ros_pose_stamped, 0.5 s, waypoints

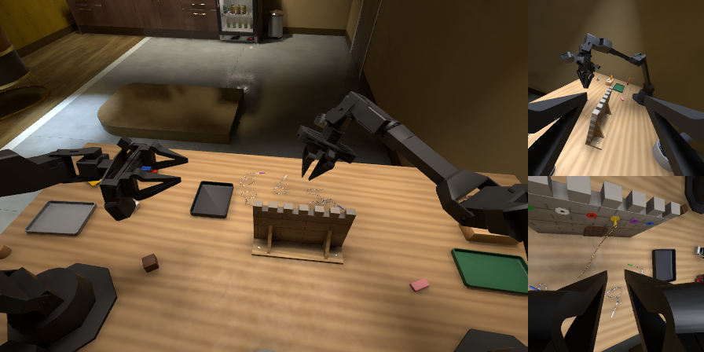R 420 -43 167, -29 38 -88, -5 91 41, 20. L 256 209 297, 20 -98 -9, -95 -21 22, 66. Camera -52 3 630, 69 10 -72, 15 -99 1
right_pose: {position: {x: 0.4198, y: -0.0429, z: 0.1671}, orientation: {x: 0.054, y: -0.968, z: -0.205, w: 0.137}}
right_gripper: {position: 0.0196}
left_pose: {position: {x: 0.2559, y: 0.2093, z: 0.2967}, orientation: {x: 0.620, y: -0.402, z: 0.471, w: 0.481}}
left_gripper: {position: 0.0660}

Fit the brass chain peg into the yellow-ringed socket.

finished: true
